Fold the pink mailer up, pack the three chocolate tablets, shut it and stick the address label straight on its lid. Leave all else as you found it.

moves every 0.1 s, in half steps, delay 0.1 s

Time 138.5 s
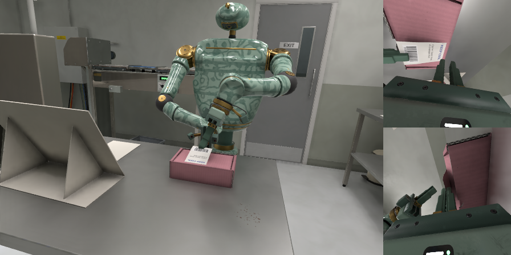C516 R512579452473510404503599510000e467552541 L509568430461590479479469407013e593517482

R500500502 L468546504
L482544505
L492540504
L498536502
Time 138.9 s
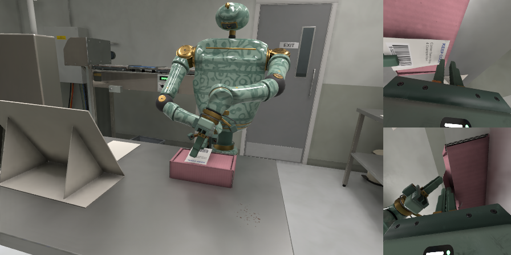C516 R512579453473510404503599510000e467553541 L503578431461589477479468408013e583520485

L500522500
R500498500
hold
hold
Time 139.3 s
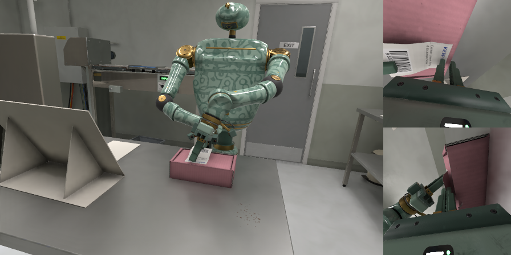C516 R512579453473510404503599510000e467553541 L503581431461589477479467408013e582522487

R500500502500500500509
hold
hold
hold
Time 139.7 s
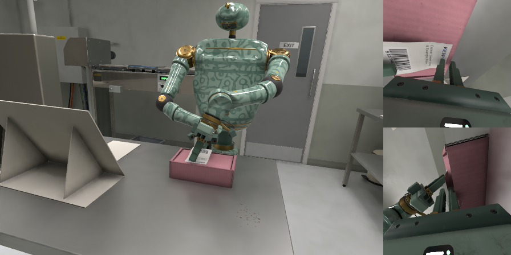C516 R512579453473510404503599510008e467553541 L503581431461589477479467408013e582522487

R502500506
R505498518
R508496530
R510494535e495508514
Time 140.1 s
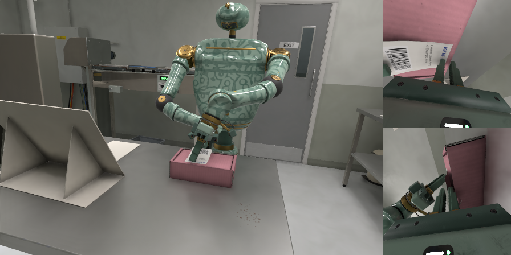C516 R513579455473510404503599510008e467553542 L503581431461589477479467408013e582522487

R510488539e493506514 L502500502
R512480543 L502486506
R516474549 L507480522
R515472553 L514486547e555504483
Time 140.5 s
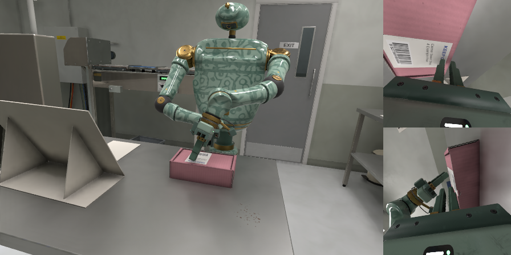C516 R515576464473511404503599510008e466555546 L503579432461589477479467408013e583521486

R512480543 L517504553
R505490520 L510522533
L501524512
L500516504
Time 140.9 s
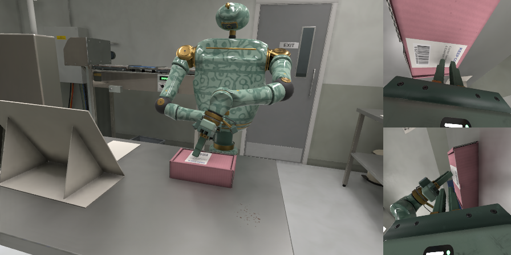C516 R517573471473510404503599510008e465558550 L506581440461589477479467408013e592523484

L502500504
L502486508
L507480524
R502498500 L514484549
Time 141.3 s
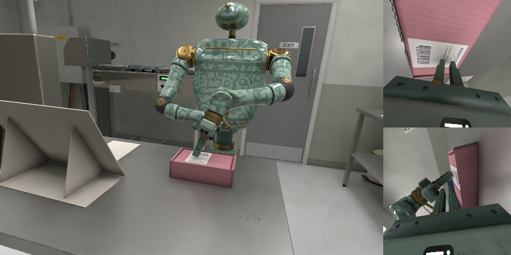C516 R517573471473510404503599510008e465558550 L506580441461589477479467408013e593524484

L515504553
L510522533
L503526512
L500518502
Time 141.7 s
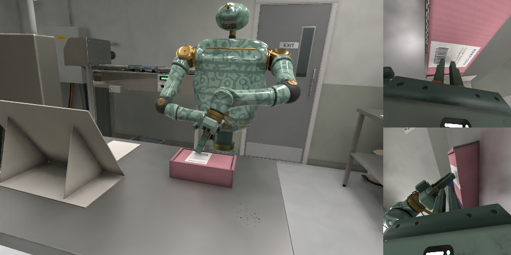C516 R518572471473510404503599510008e465558550 L508581449461589477479467408013e599526484

L500498500
L500480500
L500472500
R500498502 L500480502
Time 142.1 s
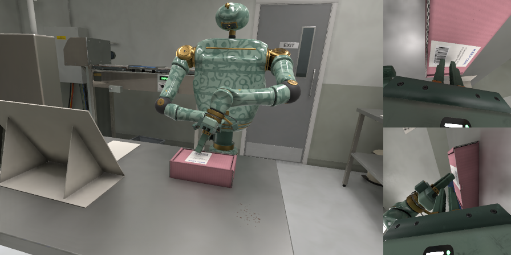C516 R517573471473510404503599510008e465558550 L508579449461589477479467408013e599525484

L500492502
hold
hold
hold
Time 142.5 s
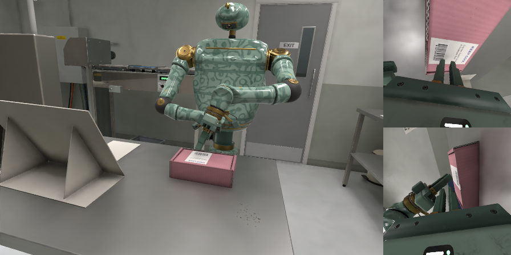C516 R517573471473510404503599510008e465558550 L508578449461589477479467408013e599524483

R474488509506500498540 L536476496502500500537
R445478517510500497540 L573454492506502500500
R433472521512500497527e431472520 L589442489508502502500
R433472519512500497500e433468521 L589444489508502502500
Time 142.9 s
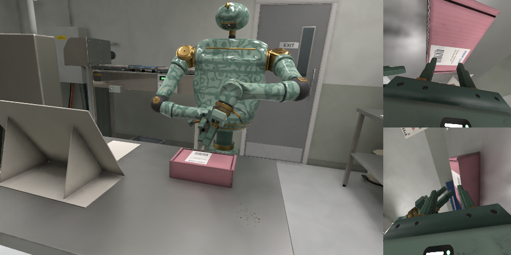C516 R510570473473516405505599515050e459556552 L518572448461590479479469407050e607522482

R431472518514500497500e435466523 L589444489508502502500
R431472520514502497500e437464527 L589444489508502500500
R433472521512502497500 L589444489508502500500
R437474519512500497500 L583446490508502500500
